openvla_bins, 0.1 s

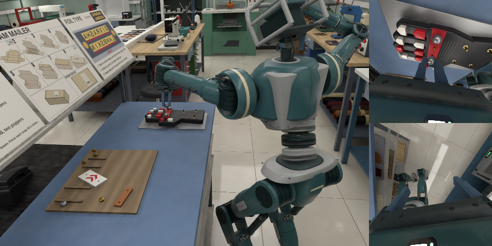R 524 -360 1464, 5 90 43, 90 -23 38, 110. L -92 -96 1520, -3 100 1, 98 3 -17, 20. Base. Camera 646, -5 -90 -43

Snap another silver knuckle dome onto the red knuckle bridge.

128 128 128 128 128 128 255 128 128 131 128 125 126 22 128 128 128
